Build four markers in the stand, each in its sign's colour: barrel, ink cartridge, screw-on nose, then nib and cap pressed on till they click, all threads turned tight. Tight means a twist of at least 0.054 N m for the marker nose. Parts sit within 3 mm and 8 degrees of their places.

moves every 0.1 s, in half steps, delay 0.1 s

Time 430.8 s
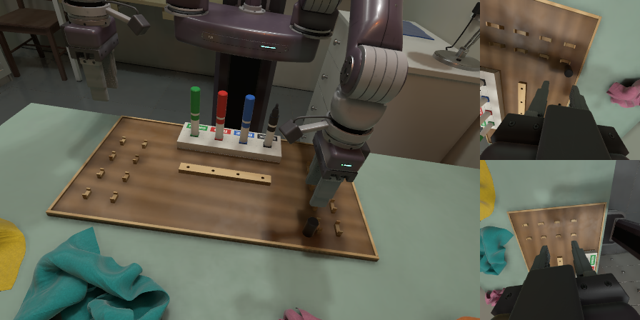C541 R439571369499600499497501600045e452469423 L547592330500600502502502400043e551499389

L507530489497484500500
L500516497497494500500
hold
hold
hold
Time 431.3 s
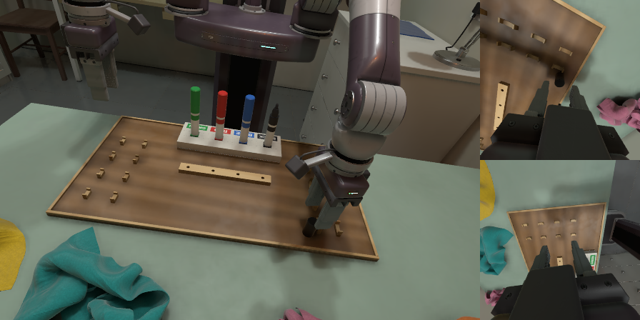C541 R439571369499600499497501600045e452469423 L549600326500600500516500401043e552507386

hold
L500514503
L500530503497498500500
L501540502
L501538502500500500500
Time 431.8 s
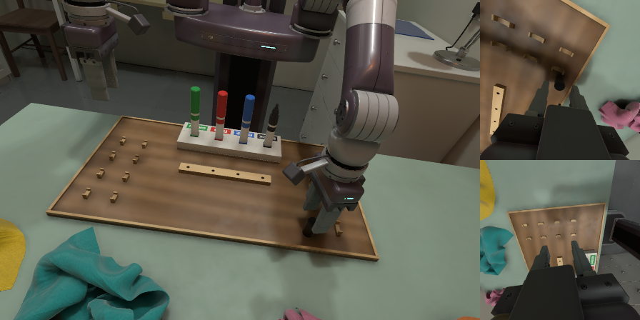C541 R439571369499600499497501600045e452469422 L549604326500600499517499401043e552509386

L500532503
L500520503
L500510503
hold
L501498502
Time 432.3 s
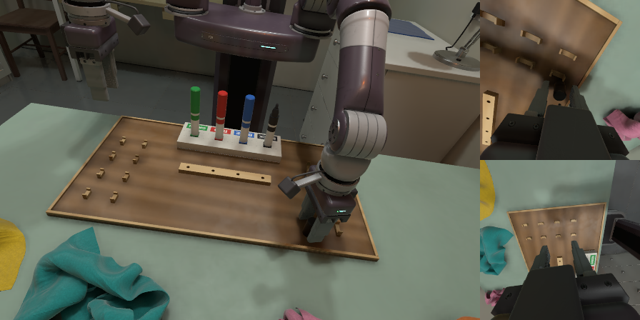C541 R439571369499600499497501600045e452469422 L549611326500600500517500401043e552515385

L501498502500500500460
L501498502500500500460
L500498503500500500475
hold
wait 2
L501474502
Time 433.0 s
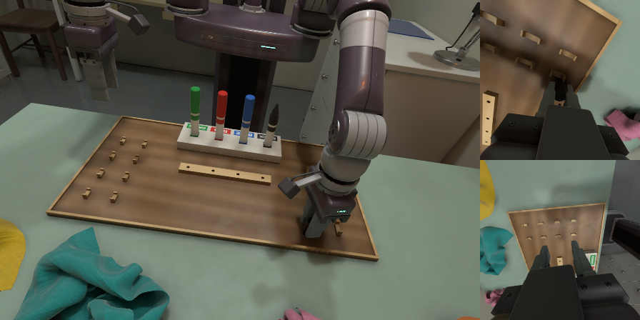C541 R439571369499600499497501600045e452469422 L549611326500600500517500401022e552515385

L501452504498502501500
L496436521500510500500
L491428540503520500500
L483430569508544504500
L477438594512566506500
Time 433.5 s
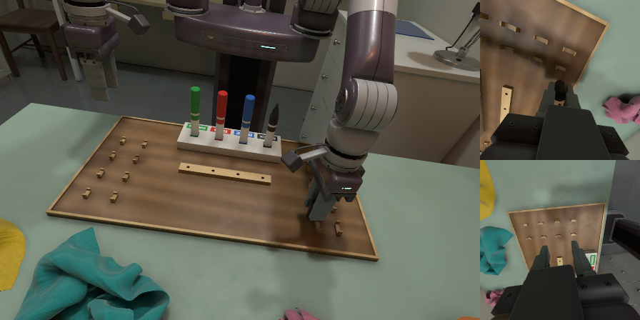C541 R439571369499600499497500600045e452469422 L548598330500600499509499400022e552501388

L476444605512574506500
L474448609513576507500
L472450611513576510500
L475450611511576511500
L475450611511576511500
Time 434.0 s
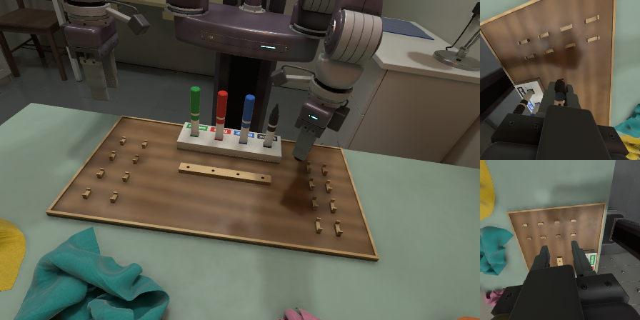C541 R439571369499600500497500600045e452469422 L541583357496599509444506417022e549479403

L477452607513574513500
L479458593510566513500
L482464578509554511500
L486474554507538509500
L493484533505522506500
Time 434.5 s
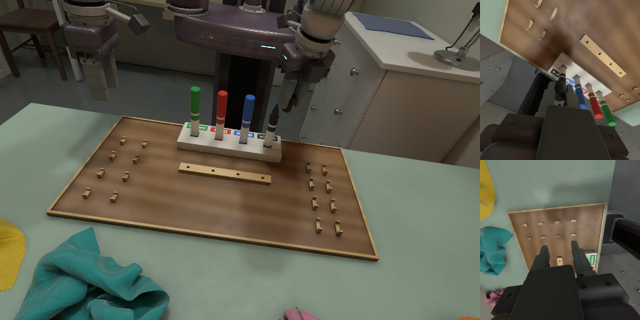C541 R439571370499600499497501600045e452469422 L535571383495598519406502467022e548465419

L498494517502510503500
hold
L501498502
hold
hold
hold
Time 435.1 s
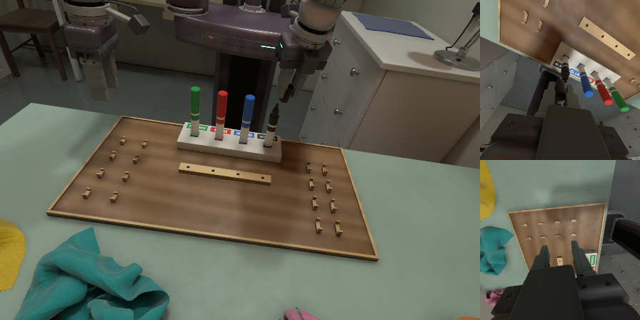C541 R439571369499600499497501600045e452469422 L534569387494597522403500476022e548463422

hold
L487502500
L479506499502500499500
L484516500
L494528499
L500528500
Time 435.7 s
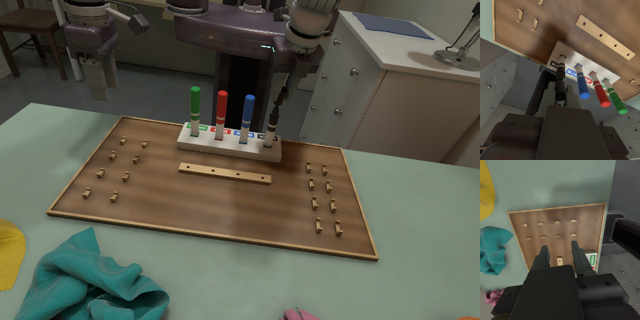C541 R439571369499600499497501600045e452469422 L530572386495597523403501477022e546465420

L503524500
L503516500
L501508502
L499502506
L499500511
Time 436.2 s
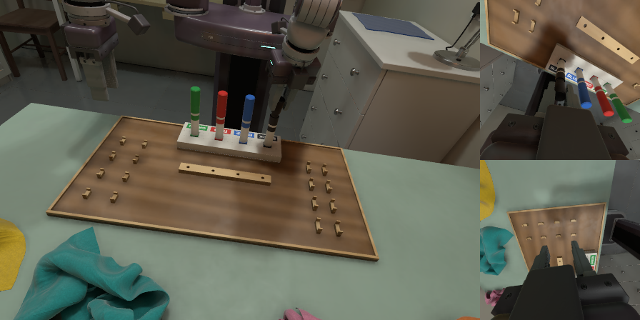C541 R439571369499600499497501600045e452469422 L530577386495597523403500476022e545468416

L499500511494500499500
L499502506488500497500
L501506504478500494500
L500508503469500493500
L501504502476500496500
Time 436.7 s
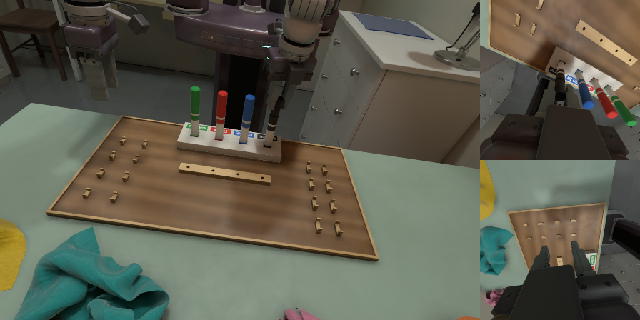C541 R439571369499600499497501600045e452469422 L530579387498599511403501476022e544466421

L501498502
hold
hold
hold
hold
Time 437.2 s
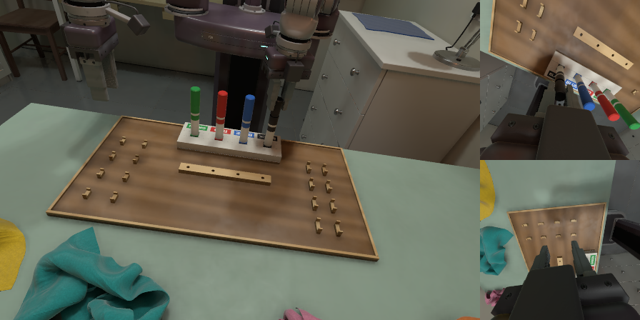C541 R439571369499600499497501600045e452469422 L530579387499600503403500476022e544464424

L501502502496502498500
L500506500493502498500
L500512500
L501516502
L502516503
